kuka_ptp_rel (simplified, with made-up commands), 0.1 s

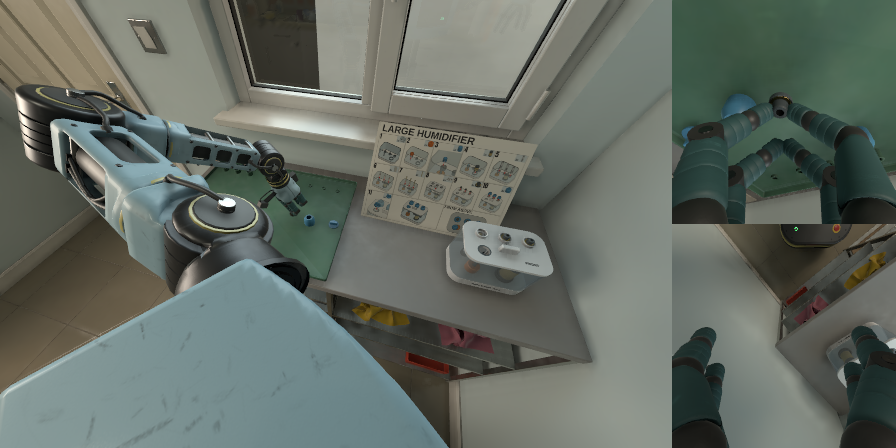R joints -40 134 58 106 -57 88 140, 432 -197 334, 0 0 -100, 0 100 0, 112, tips 19 -66 131, 19 66 131, -19 66 131, -19 -66 131. L joints 63 117 -97 114 -95 42 100, 284 546 56, 24 5 -97, -19 98 0, 9, tips 18 9 130, 19 -16 131, -19 -6 131, -19 5 131. Torso joints 751. Base. Head 54 52. Camera 97 63 604, 36 50 -79, 81 -59 0

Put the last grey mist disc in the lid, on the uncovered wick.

L: PTP_REL {A1 1.34, A2 3.22, A3 2.48, A4 2.19, A5 1.90, A6 3.54, A7 -1.36}
L: GRIP(0.0)
